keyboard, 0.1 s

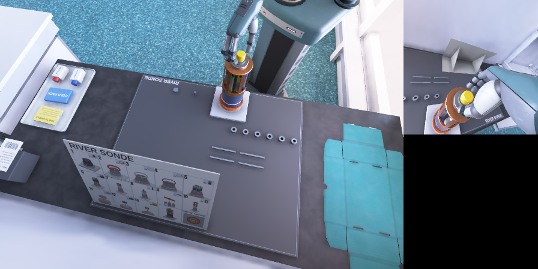R 105 434 421, 13 98 -16, -78 0 -62, 45, tips 16 17 124, 24 77 125, 6 76 125. Base. Camera 732, -2 93 36, 100 2 0

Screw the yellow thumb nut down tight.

> a2 r12 s3 i1 q2 j1 z24
